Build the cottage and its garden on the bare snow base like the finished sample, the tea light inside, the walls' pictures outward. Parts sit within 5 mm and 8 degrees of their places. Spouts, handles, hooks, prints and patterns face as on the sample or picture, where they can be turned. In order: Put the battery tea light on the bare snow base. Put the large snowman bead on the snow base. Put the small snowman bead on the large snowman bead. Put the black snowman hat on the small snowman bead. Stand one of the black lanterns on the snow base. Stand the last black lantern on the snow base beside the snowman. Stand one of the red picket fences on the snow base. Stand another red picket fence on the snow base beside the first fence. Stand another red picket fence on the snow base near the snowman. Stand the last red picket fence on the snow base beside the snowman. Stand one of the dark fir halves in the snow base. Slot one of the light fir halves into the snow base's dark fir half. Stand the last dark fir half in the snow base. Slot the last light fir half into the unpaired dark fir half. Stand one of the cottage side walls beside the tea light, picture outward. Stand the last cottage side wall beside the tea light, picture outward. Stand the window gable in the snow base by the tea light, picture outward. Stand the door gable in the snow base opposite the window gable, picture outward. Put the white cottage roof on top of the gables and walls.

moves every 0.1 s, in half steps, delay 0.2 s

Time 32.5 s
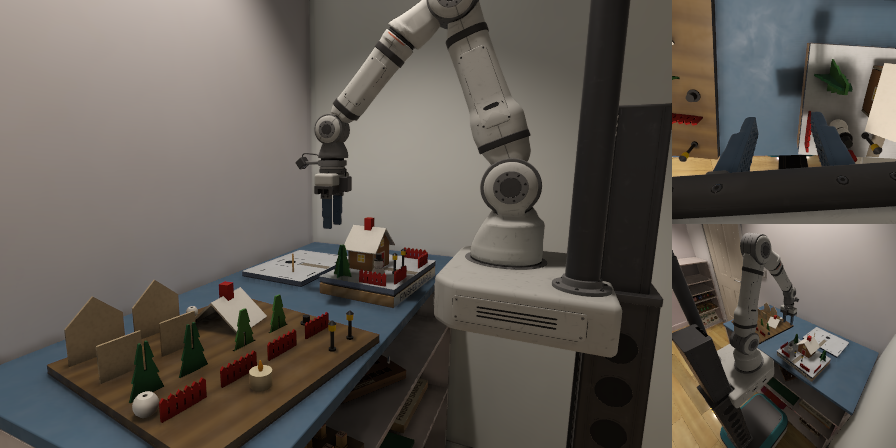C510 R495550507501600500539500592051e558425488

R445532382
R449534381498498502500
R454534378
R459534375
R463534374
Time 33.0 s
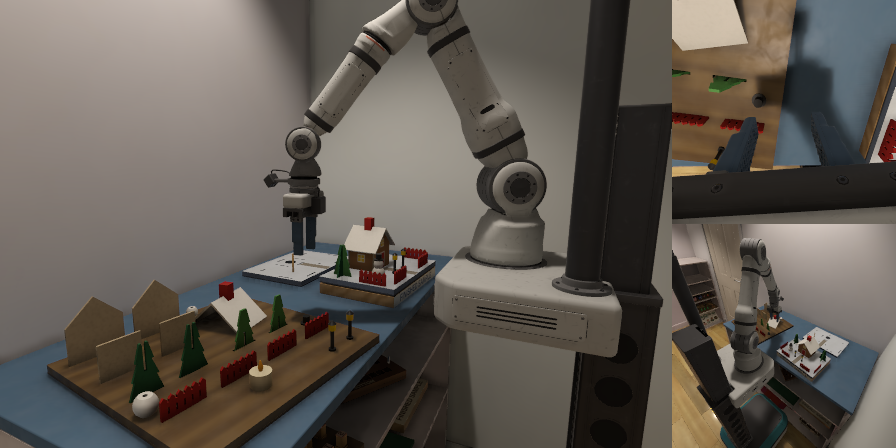C510 R481558476500600501538499593051e544431477

R468534373498498500500
R470534373
R474534372
R478534371500498502500
R483532370
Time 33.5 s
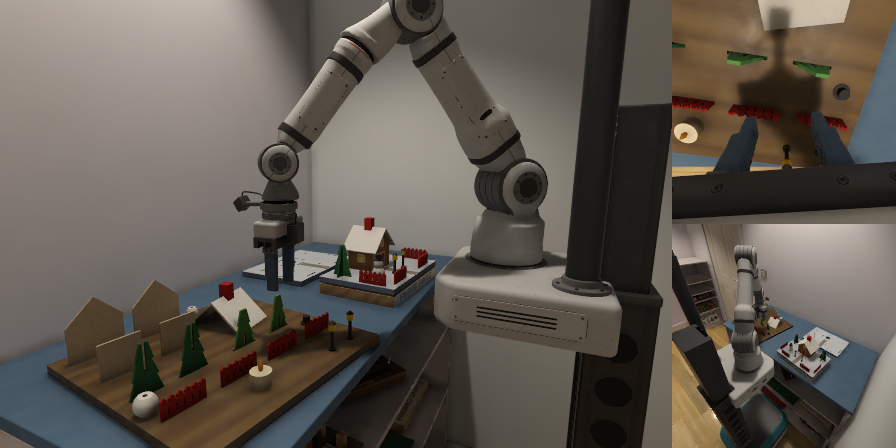C510 R472567444501600501537499593051e533439460

R484534372
R487536387498498500500
R489538406
R492536439
R496530471
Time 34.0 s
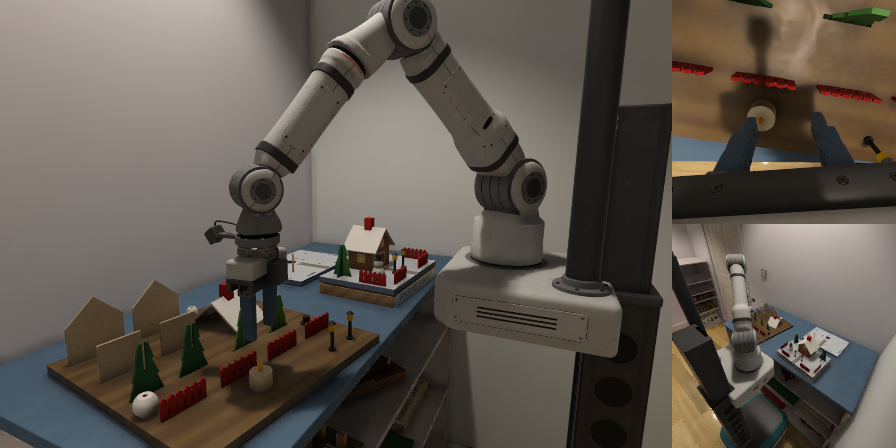C510 R469576413500600501535499593051e526451443

R500518492
R500506500
hold
hold
R506508499
R513520499500498500500
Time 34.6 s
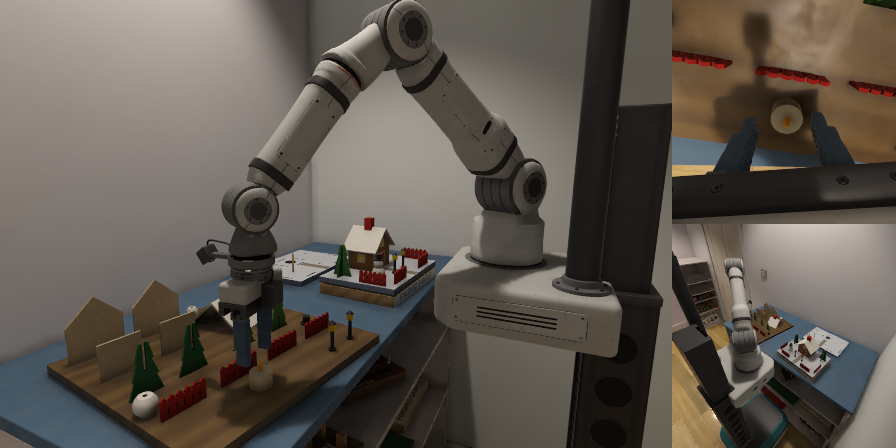C510 R468581409500600500535500594051e524454440

R513534499
R506540499
R502532500
R500518500
R500506500
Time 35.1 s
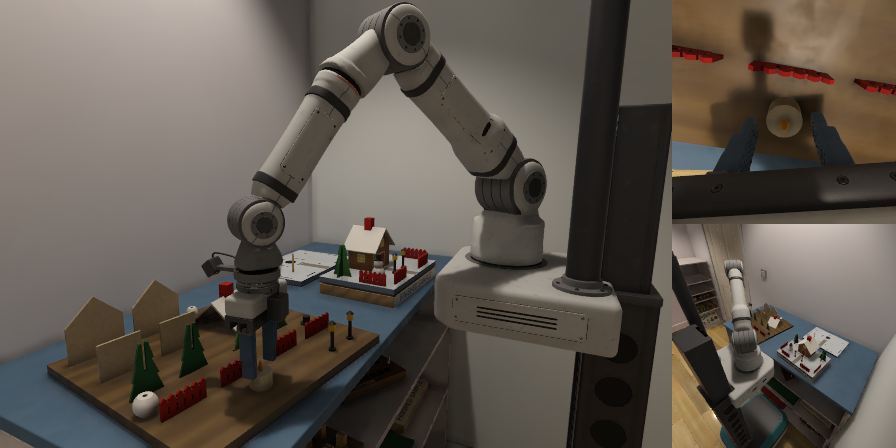C510 R470588409500600500535500594051e522458438

hold
hold
R500500500500500498495
hold
hold
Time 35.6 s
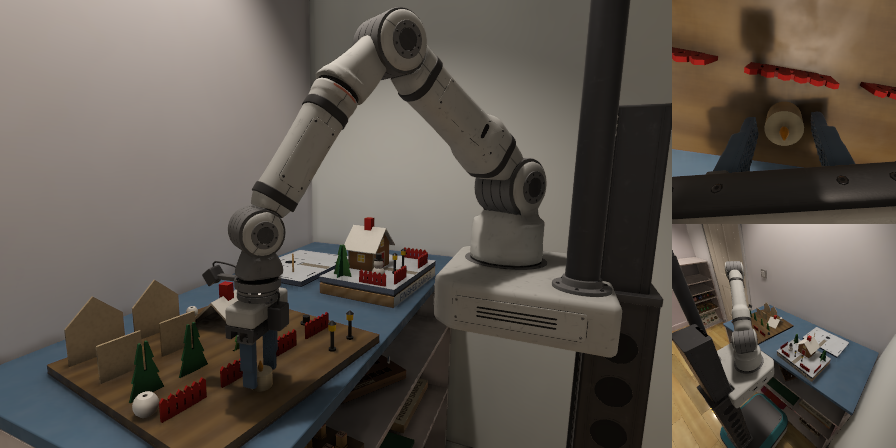C510 R470589409500600500535499594051e522458438

R500498500500500500495
hold
R500500500500500500495
hold
R500500500500500500495
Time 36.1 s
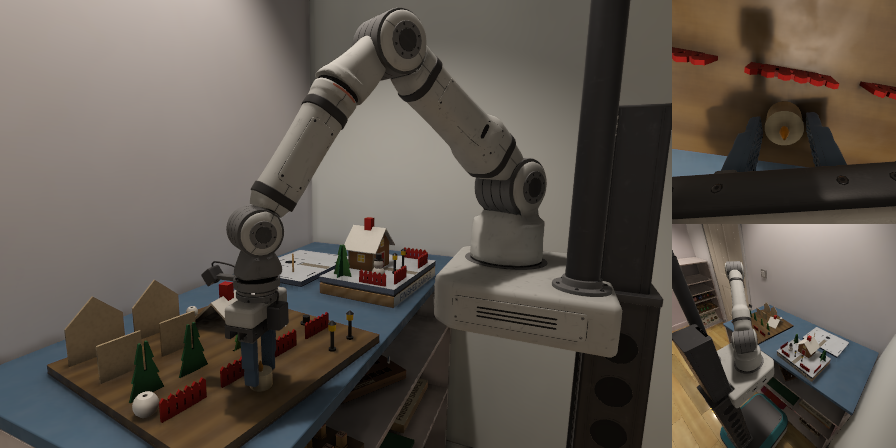C510 R470589409501600501535499594037e521458438

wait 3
R500500500500500500495
hold
hold
R500486500
R502468502
R500440510
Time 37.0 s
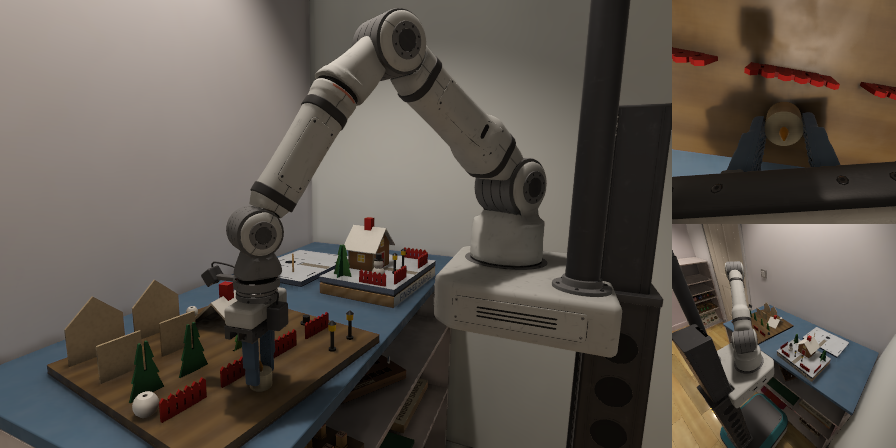C510 R470589409501600501535499594035e522458438

R499420526
R497420561500502500500
R496432595
R493454619500504500500
R493472629
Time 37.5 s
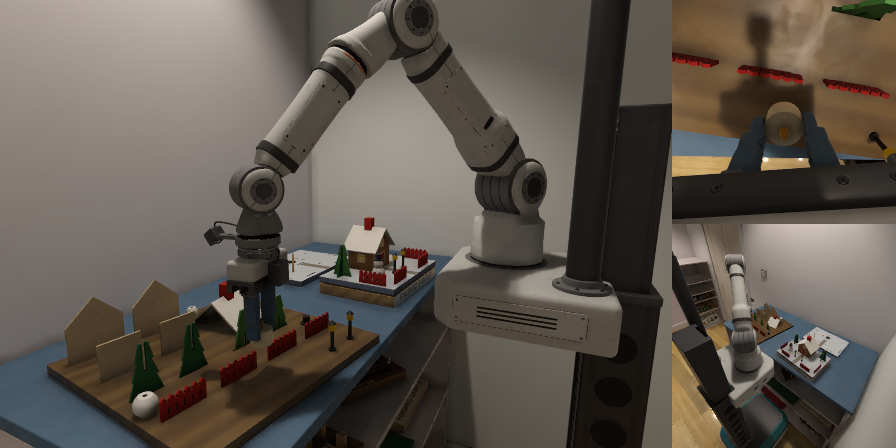C510 R470571421500600500535500594035e529446448

R493488631500504500500
R492494633
R492498633502504500500
R492500633
R492500633502504500500
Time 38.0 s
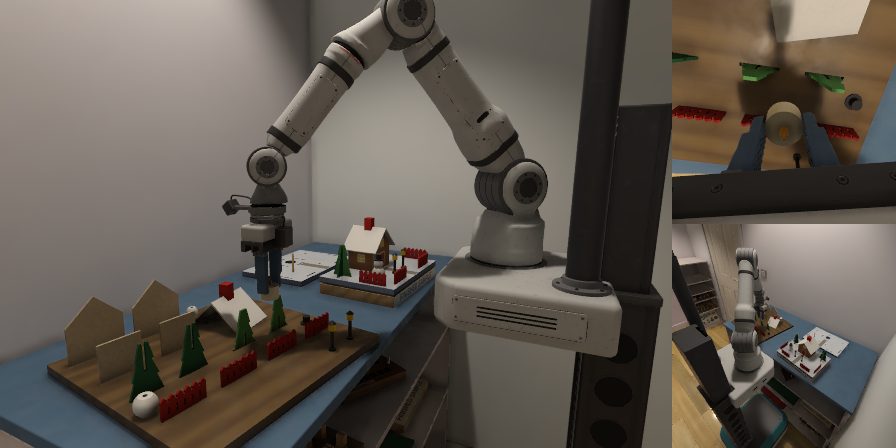C510 R468567455500600499538501592035e531440467

R492500633
R492498633502504500500
R492498633
R492500633
R492500633500504498500
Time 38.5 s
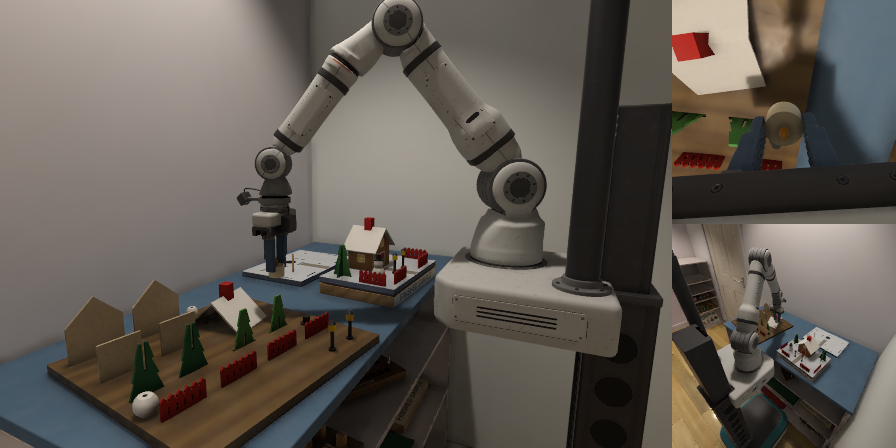C510 R467567490500600499541500591035e530440484

R492500633
R492498633502504500500
R492498633
R492498633502504500500
R492500633
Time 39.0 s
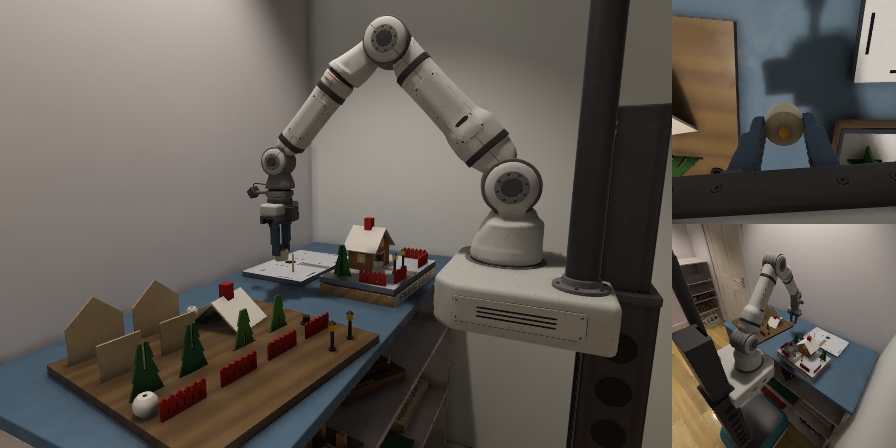C510 R465567525501600499544500590035e529444501

R494500634500504500500
R495500632500504500500
R493502631502504500500
R493508631
R493516631502502500500
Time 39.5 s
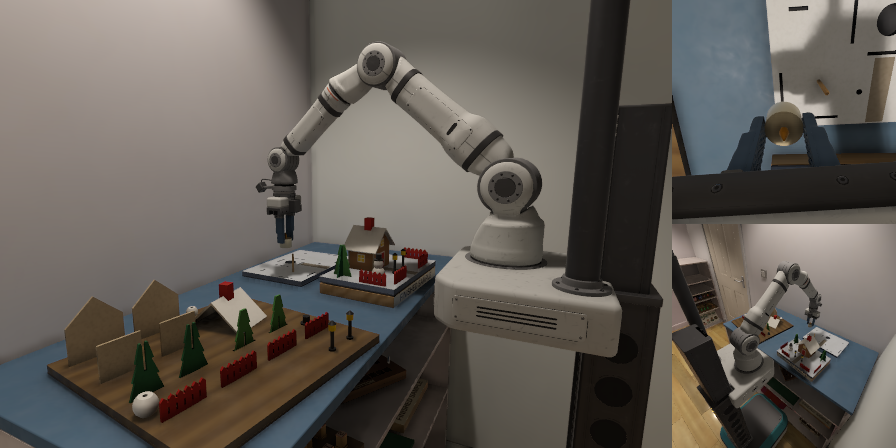C510 R463567560501600499547501588035e527454519

R494530627500504500500
R494546617
R495566591502502500500
R495574562502502500500
R495562532
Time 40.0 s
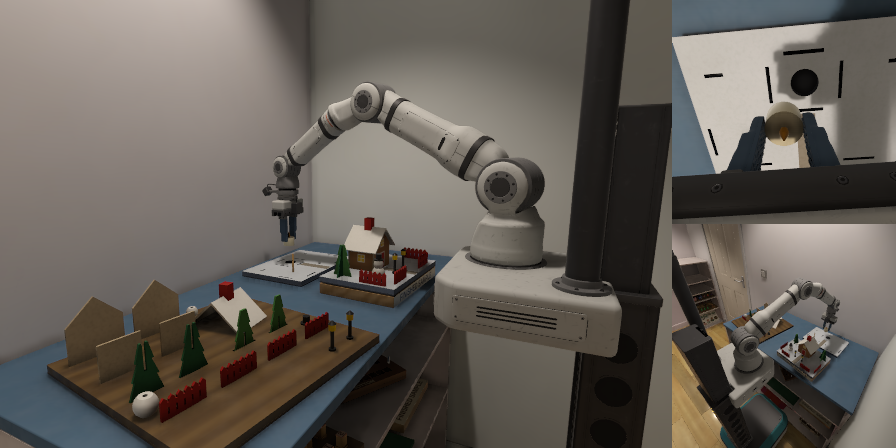C510 R462577591501600499549501587035e524475537

R498542510
R500520500
hold
hold
hold
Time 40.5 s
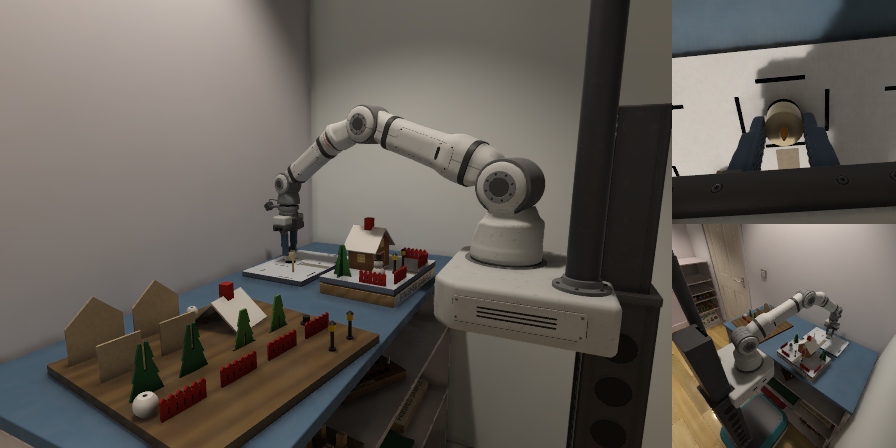C510 R462587596501600499549500587035e522484541

hold
hold
R500498498
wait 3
R502506498
R504512499
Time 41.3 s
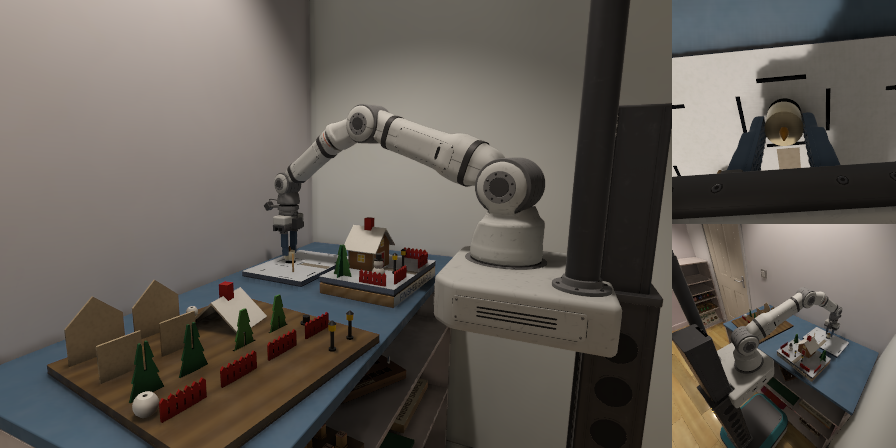C510 R462586595501600499549500587035e522484540

R504514499
R502510498
R500510498
R500512500
R500516500
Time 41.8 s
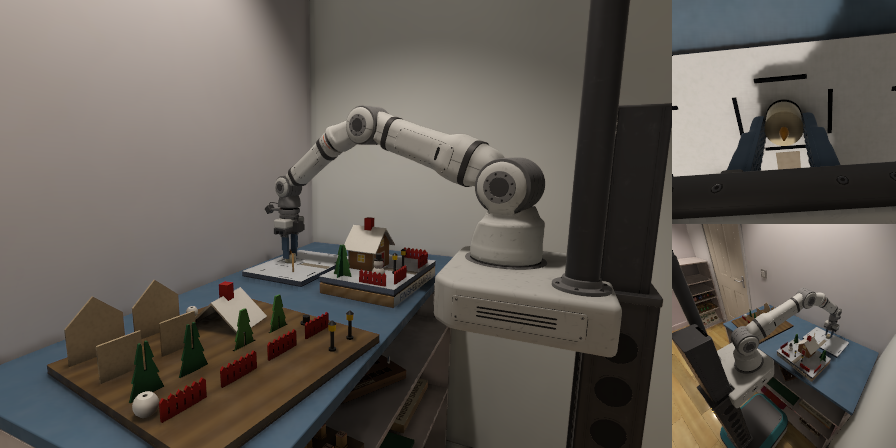C510 R462590595501600499549500587035e522485541

R500516500
hold
R500502500
hold
hold
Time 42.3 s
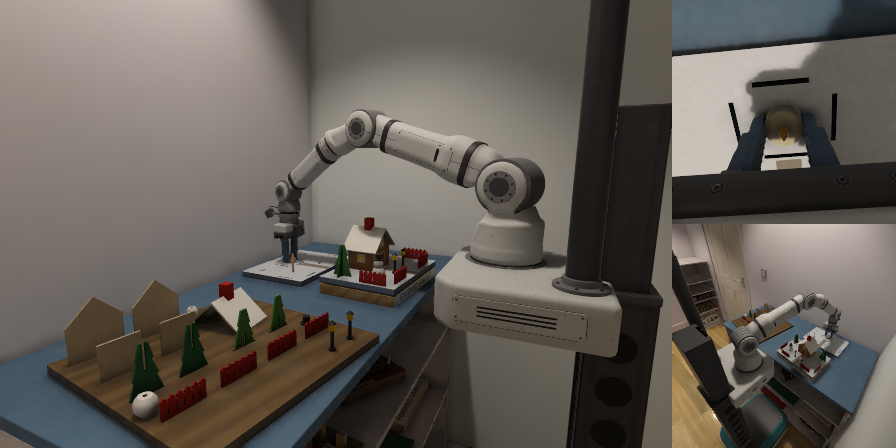C510 R462592595501600499549500587035e521487541

R502500500500500500516
hold
hold
R500500500
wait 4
R500486500
R500466498
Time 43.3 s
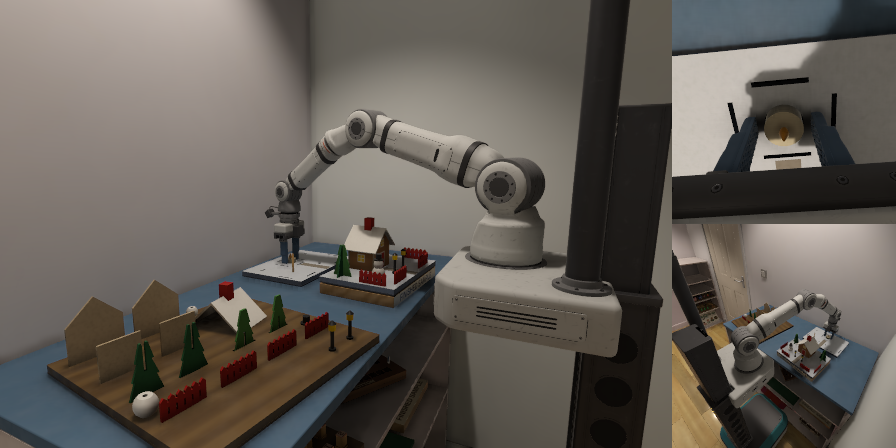C510 R462593595501600499549500587051e521487541

R498440481
R496422460
R489420426502502502500
R485434395
R483454376
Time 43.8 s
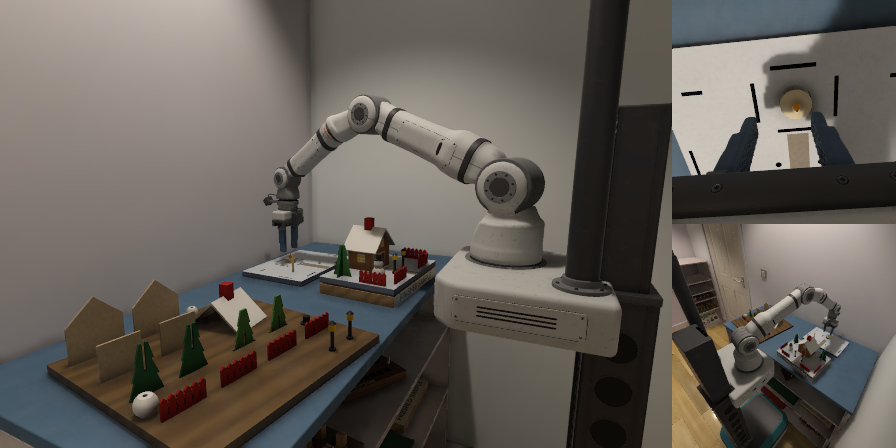C510 R461578587500600500550500587051e523473535

R483470370500502500500
R481482367500502502500
R481486365500502502500
R481488365500502502500
R481490365
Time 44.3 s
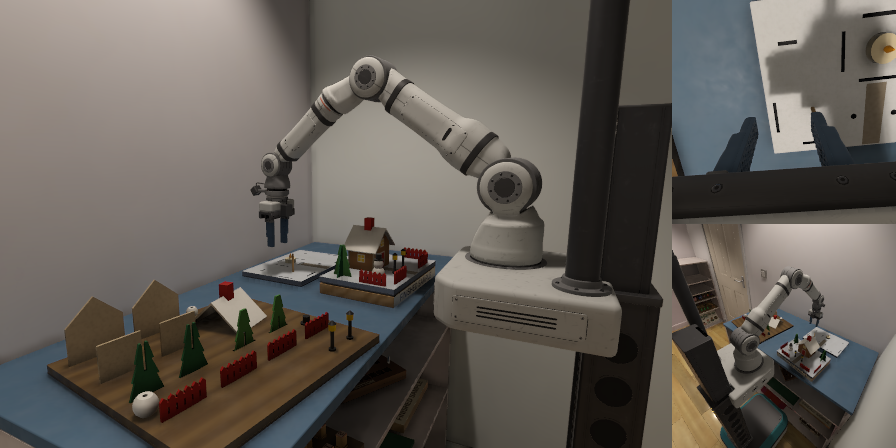C510 R456570553499600501551500586051e523456516

R481490365500502502500
R481490365
R483488366500502502500
R483490368
R481490367502502502500
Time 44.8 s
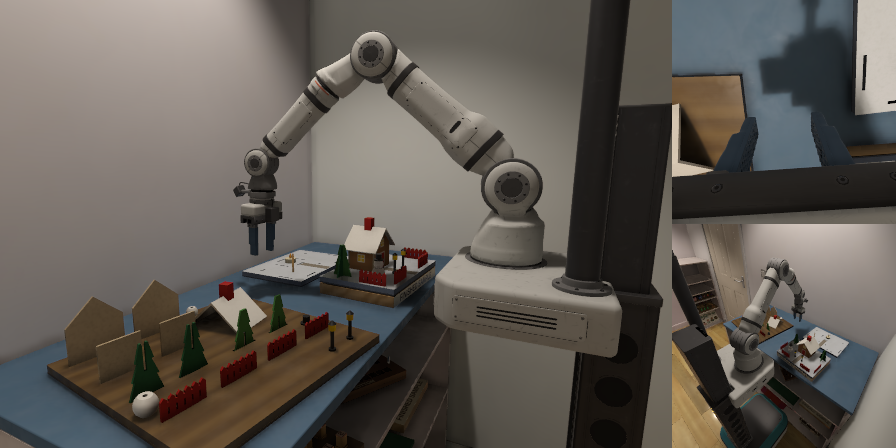C510 R451567518497600502553500585051e522449497

R481490365
R482488363
R483488366500502502500
R481490367
R481490367500502502500
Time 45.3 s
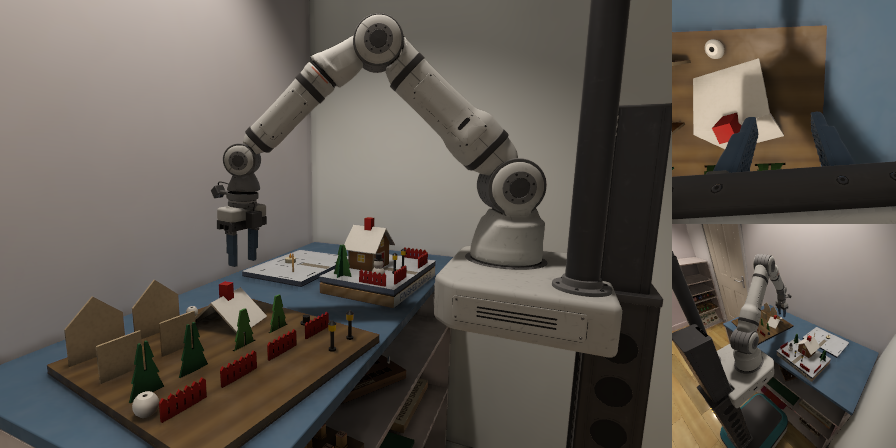C510 R446564483496600504554499584051e521447479

R481490365
R481490365500502502500
R483490366
R483492366500502502500
R481496367
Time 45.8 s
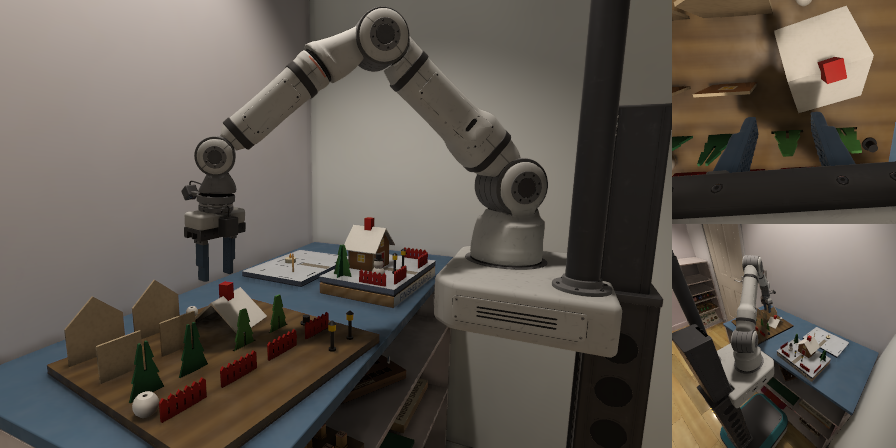C510 R441562447495600504556499583051e519451461

R481502367502502502500
R483510368
R483520368
R484536372500502502500
R484554382
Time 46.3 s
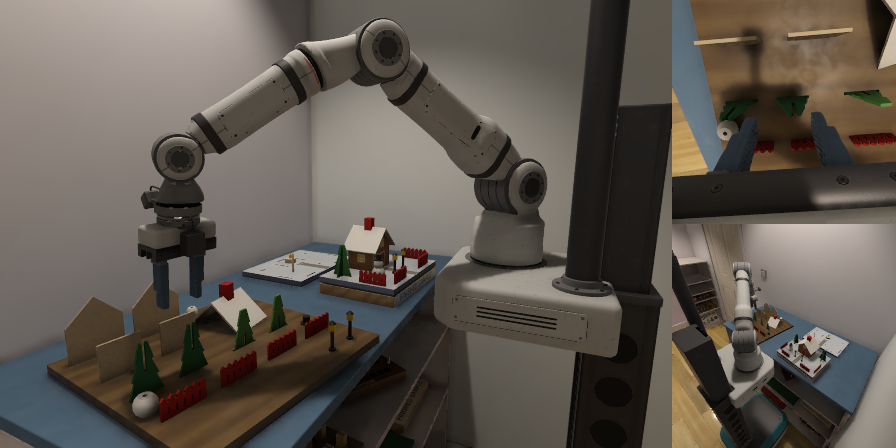C510 R435563412493600506557499582051e515463443

R488572410
R492580441500500502500
R496566472
R496544489
R498520498
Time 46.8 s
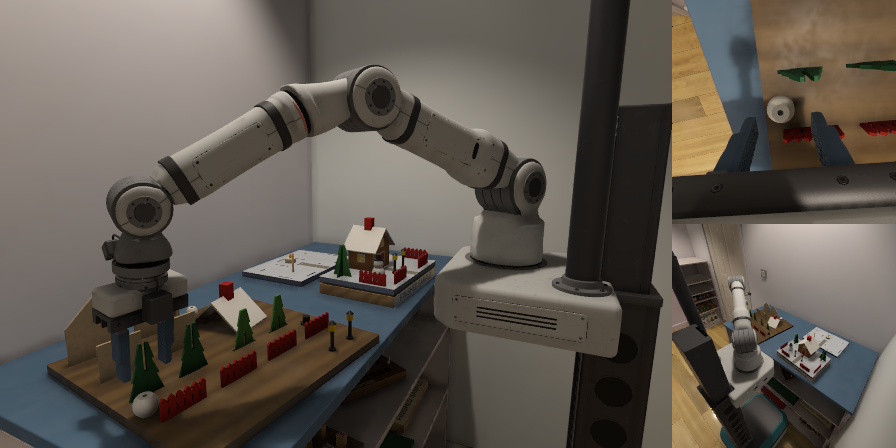C510 R433581392493599507558499582051e510483430

hold
hold
hold
hold
R500500500
hold
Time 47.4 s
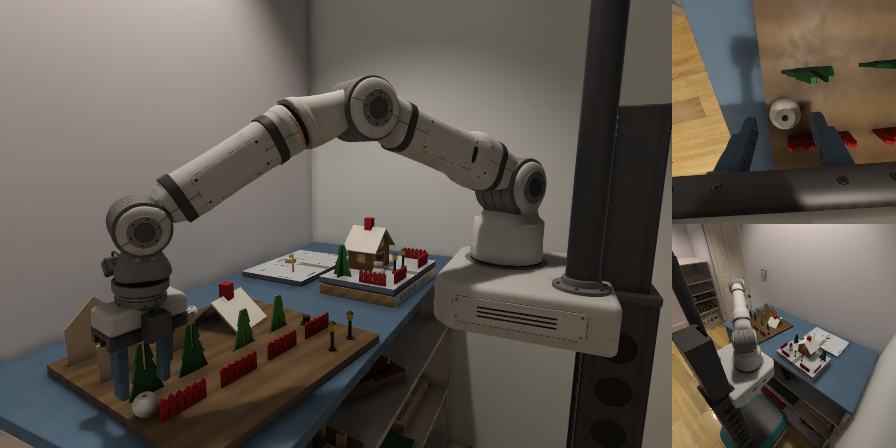C510 R432583391492599506558499582051e510484430

hold
R500500502
hold
R500500500
hold
R500506500
R502516502
R502528502
R500538500
R500536500
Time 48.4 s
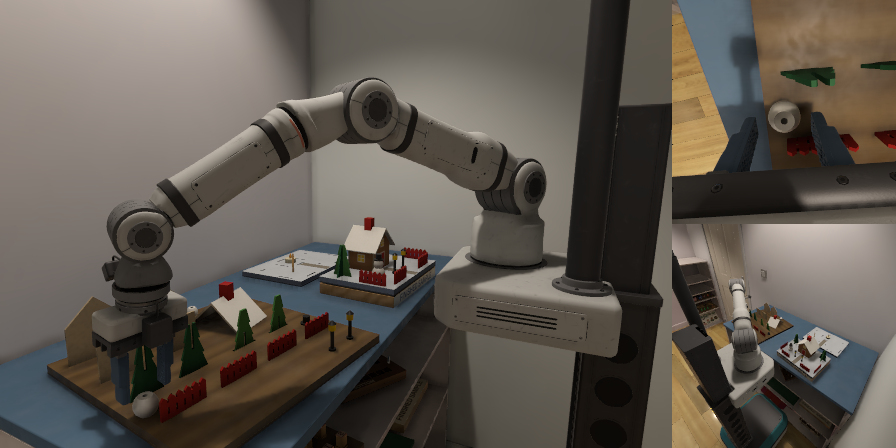C510 R432586392492599506558499582051e509486430

R500524500
R500510500
hold
hold
R500500500500500500495
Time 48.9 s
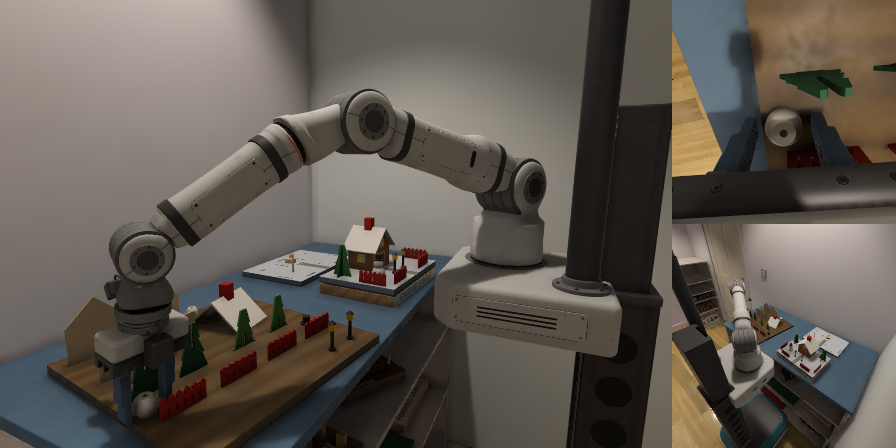C510 R432592392492599506558499582051e508490429

hold
hold
hold
R500500500500500500495
hold
R502500500500500500495
